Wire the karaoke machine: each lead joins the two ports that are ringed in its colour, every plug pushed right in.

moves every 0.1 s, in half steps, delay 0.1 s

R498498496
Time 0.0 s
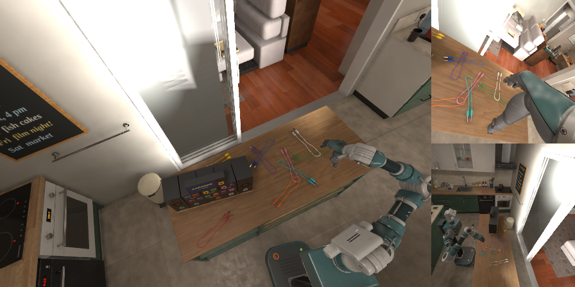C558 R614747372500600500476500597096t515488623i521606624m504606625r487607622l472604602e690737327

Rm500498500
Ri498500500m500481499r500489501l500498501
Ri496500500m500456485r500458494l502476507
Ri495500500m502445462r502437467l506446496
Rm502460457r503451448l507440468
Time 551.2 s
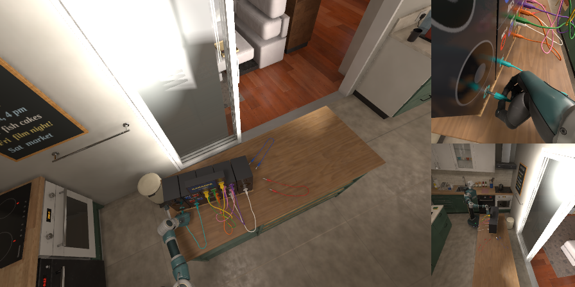C558 R401832323468588535594524526002t519534606i518557608m507545563r490544555l478542550e428773225

R495498507
Rt500508497i502491495
Rt500509496i502489493
Rt501511495i503488492
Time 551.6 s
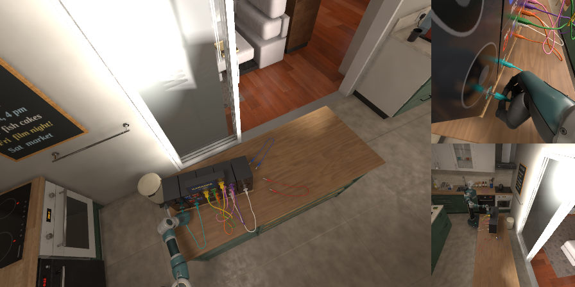C558 R400832324468588535594524526002t518534606i518557608m507545563r490544555l478542550e427773226

Rt502512494i503487492
R496498500503500501500t503516492i504484490r500499501l500500501
R496498500505500502500t503523486i505478484
R496498500510500502500i505478483
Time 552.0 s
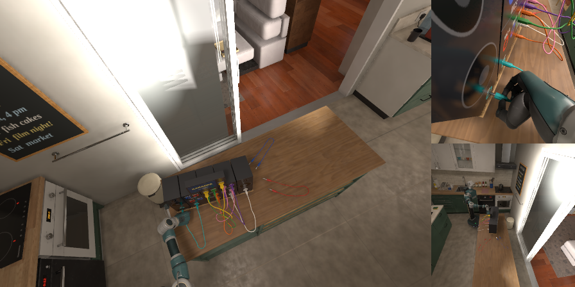C558 R400832324467587536593524526002t518534606i519557608m507545563r490543556l478542551e427773225

R496498500513498503500t503523485i505477483
R494496501513498503500r499501499
R493496504507500501500
R493496508
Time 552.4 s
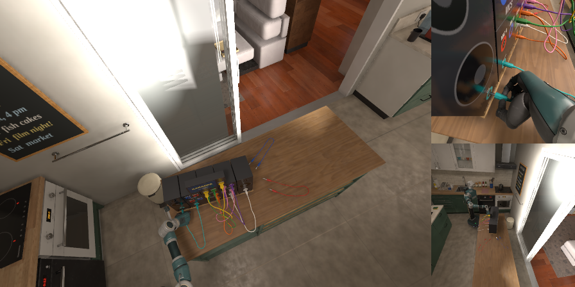C558 R400832325466584542593524528001t518535606i519557608m507545563r490543556l478542551e429774223

R494496510500502500500
R494496510
R492496511
R491496513502502499500t503524485
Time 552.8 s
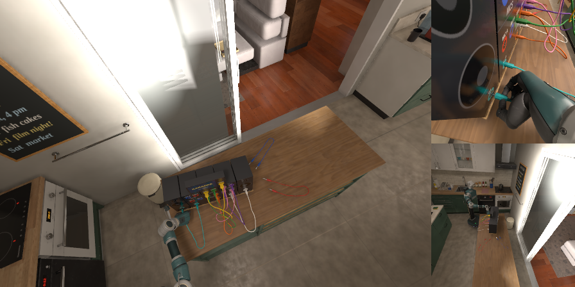C558 R400832326466584542593524526001t517535605i519557608m507545563r489543556l478542551e428774224

R492496515
R490496516500500500500
R489496519500500500500
R490496521
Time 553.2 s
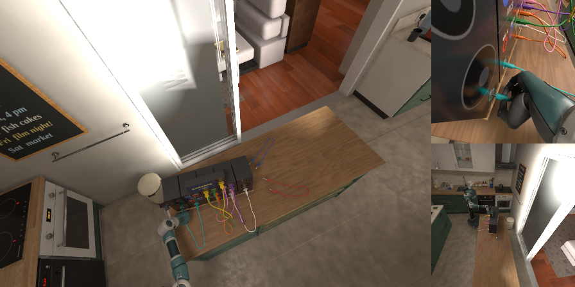C558 R400832326467584543594524525001t515536605i518557608m507545563r489543556l478542551e427774225

R488496521500500500500
R496498500 B500500500
hold
R497500495
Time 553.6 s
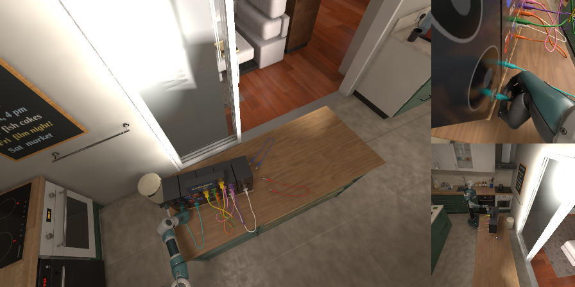C558 R399832327467584543594524524001t515536605i519557608m507545563r489543556l478542551e426774226

hold
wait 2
R495496498502498499500
R495496498504498500500
hold
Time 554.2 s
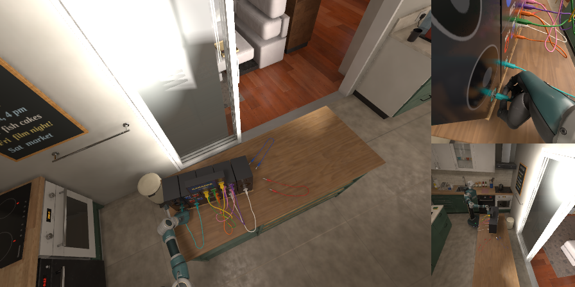C558 R399832327467584543594524525001t516536605i519557608m507545563r489543556l478542551e427774226

R495496498505500502500
R496496500
R495496503
R494496505502502499500
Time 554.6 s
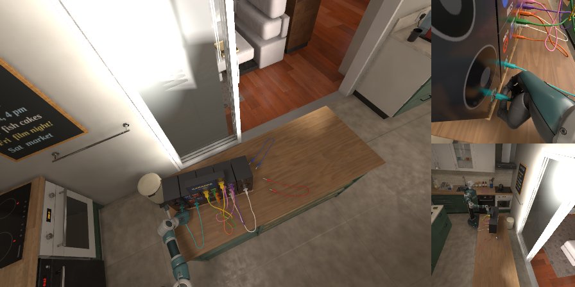C558 R399832327467583545594524525001t516536605i519557609m507545563r489543556l478542551e428774225

R493496508
R492496511500502500500
R493496513500502500500
R491496513500502500500
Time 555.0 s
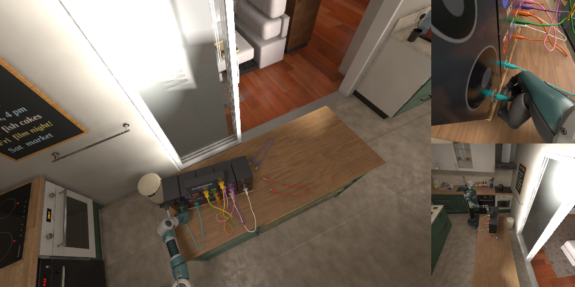C558 R399832328468583546594524523001t515536605i519557608m507545563r489543556l478542551e427775226

R491496513500502500500
R492496511
hold
hold
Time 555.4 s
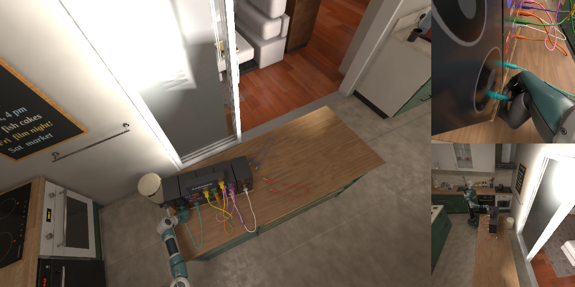C558 R399832329468583546595524521000t515536605i519557608m507545563r489543556l478542551e425775227

R493498504t506520487i505478484m500499501r500499501
R494498501t504509496i502490492m500499505r501498504l500500501
Rt503496500i500505498m500498510r501498507l501498504
Rt502491502i499510499m499500508r500498508l501498505
R497494499t503489503i499510500r500499506
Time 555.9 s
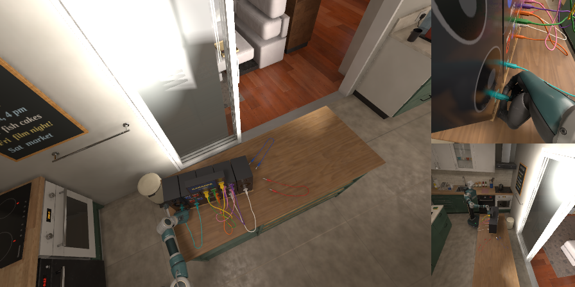C558 R398832329468583546595524522003t516534605i518561607m507543570r490541561l478541554e425775227

R503488492t501493501i499507501m500500503r500499505
R510478479t500498500i499502501m500500503r500500504l500500502
R515468468i500499500
R520462454m500500501r499500500l500500502
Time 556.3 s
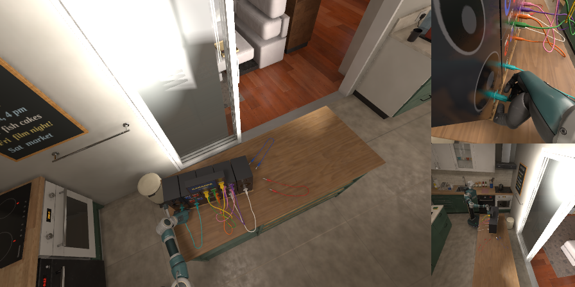C558 R399829327468583546595524522016t518525607i517569608m506544574r490540567l478540557e427773226

R521462444t500501500i500499500r500500499
R518470451r500500498
R512480465l500499501
R503490483
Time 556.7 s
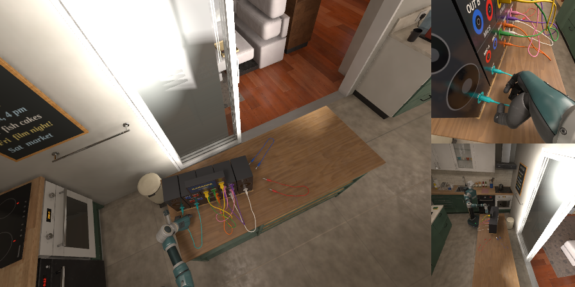C558 R404822317468583546595524522014t517526607i517568608m506544575r490540566l478540559e435770218

Rl501499501
hold
hold
R499488498
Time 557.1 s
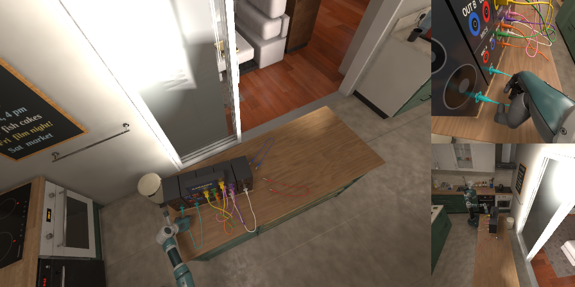C558 R404821316468583546595524522014t517527607i517568608m506544575r490540566l479539560e437769216

R499472498
R496446497
R496424497
R496404497
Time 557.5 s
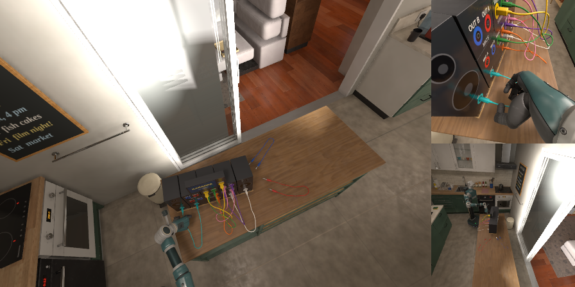C558 R404814316468583546595524522014t517527607i517568608m506544575r490540566l479539560e437767216

R496392497
R496388497
R496386497
R496388497
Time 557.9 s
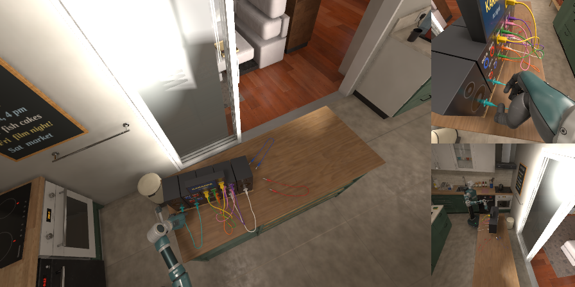C558 R404792316468583546595524522014t517527607i517568608m506544575r490540566l479539560e437759216

R496386497
R496388497
R496386497500502500500
R496388496
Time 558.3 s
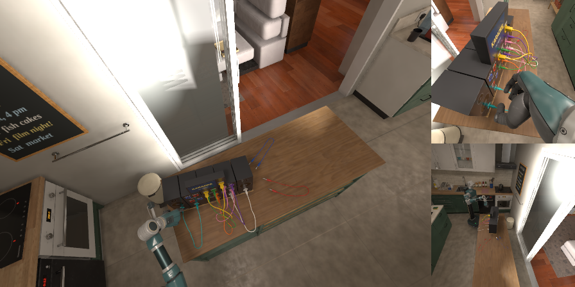C558 R404770316468583546595524522014t517527607i517568608m506544575r490540566l479539560e434749218

R496388496
R496400496
R496414497
R496438497
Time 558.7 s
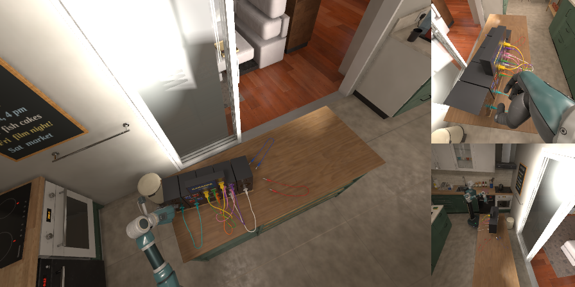C558 R404748315469583546595524521014t517527607i517568608m506544575r490540566l479539560e429738219

R496460497
R499480498
R499492498
hold
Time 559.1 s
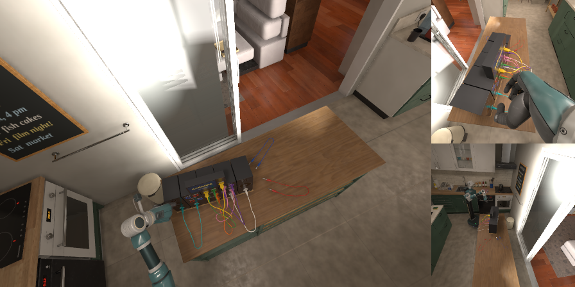C558 R404741315469583546595524521014t517527607i517568608m506544575r490540566l479539560e426733220

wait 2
B500498501
B500496502
B501493503
B501491504
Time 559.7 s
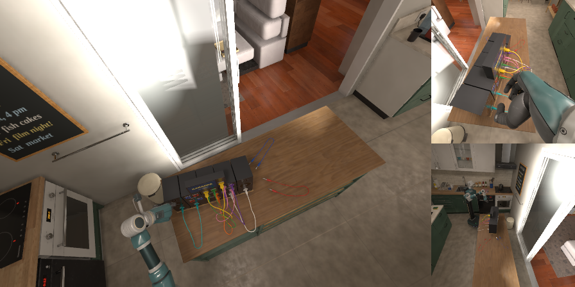C558 R404741315469583546595524521014t517527607i517568608m506544575r490540566l479539560e426733220

B502488505
B501486506
B502484507
B502482508
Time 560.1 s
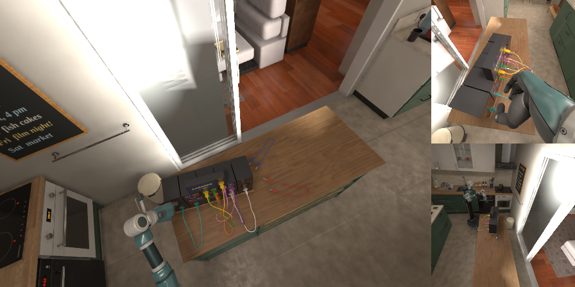C558 R407741316468583546595524522014t517527607i517568608m506544575r490540566l479539560e430733221

B502479509
B502477510
B503475511
B503473512
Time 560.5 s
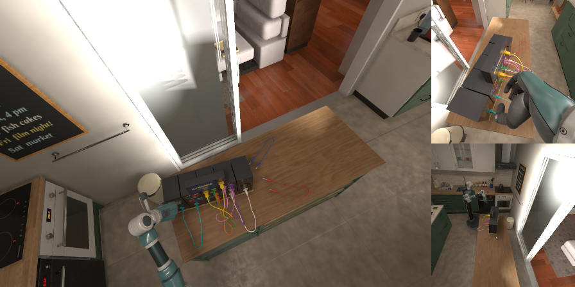C558 R411741317467583545594524525014t517527607i517568608m506544575r490540566l479539560e437733222

B503471513
B504469514
B504467515
B504465516
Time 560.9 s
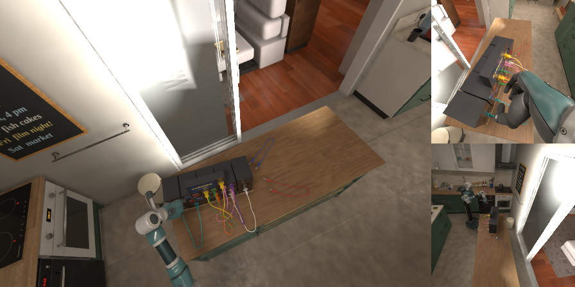C558 R417741319465583544593524528014t517527607i517568608m506544575r490540566l479539560e446733225

B504463516
B505461517
B505459518
B505457519
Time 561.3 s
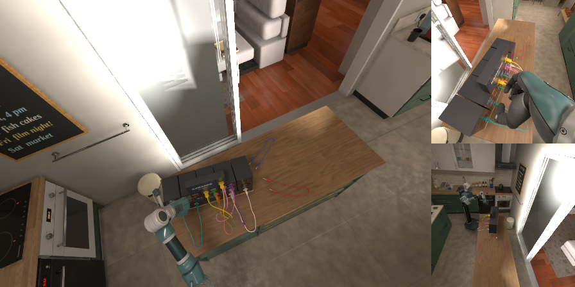C558 R424741321464583542592524533014t517527607i517568608m506544575r490540566l479539560e457733229

B505456519
B505454520
B506453521
B506451522
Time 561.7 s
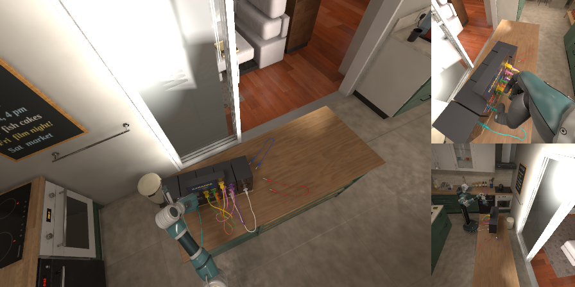C558 R433741325461583540590524537014t517527607i517568608m506544575r490540566l479539560e471733235

B506450522
B506448523
B507447523
B507446524
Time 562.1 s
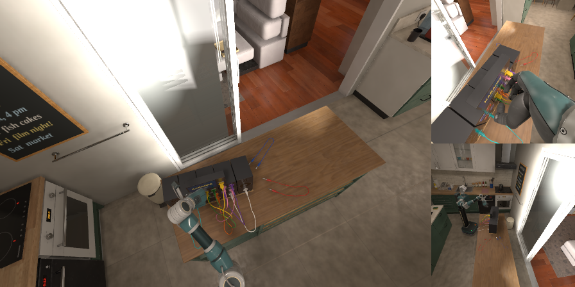C558 R442741329459583537587524543014t517527607i517568608m506544575r490540566l479539560e486733242

B507445524
B507444525
B507443525
B507443526
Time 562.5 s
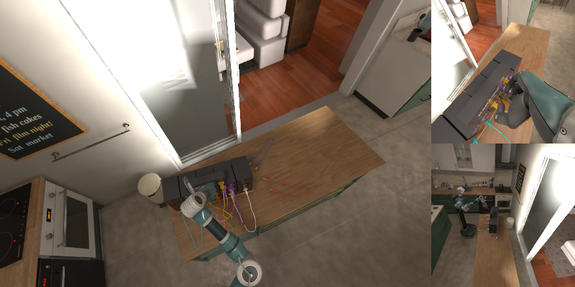C558 R453741335456583535584524549014t517527607i517568608m506544575r490540566l479539560e503733251

B507442526
B507441527
B507440527
B508439527
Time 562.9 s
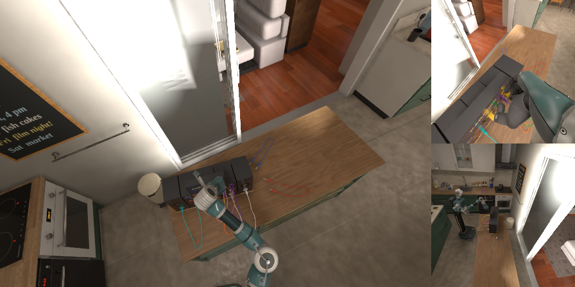C558 R463741341454583531580524555014t517527607i517568608m506544575r490540566l479539560e519733261

B508439526
B508439527
B508439527
B508438528
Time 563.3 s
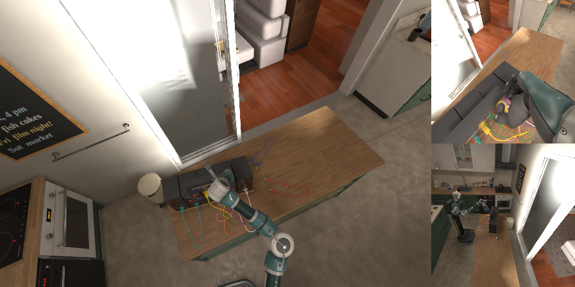C558 R474741349452583527575524561014t517527607i517568608m506544575r490540566l479539560e535733274

B508438527
B507438527
B507439527
B508439527
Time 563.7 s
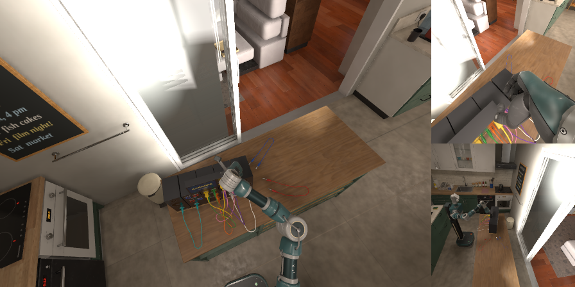C558 R483741358450583524570524567014t517527607i517568608m506544575r490540566l479539560e551733288

B508439527
B508439527
B507440527
B507441527
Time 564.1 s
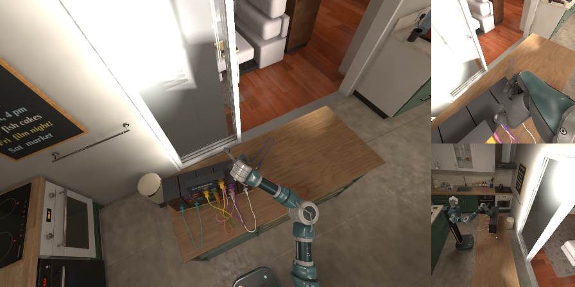C558 R492741368448583520565524572014t517527607i517568608m506544575r490540566l479539560e565733302

B507441526
B508442526
B508443525
B507444525
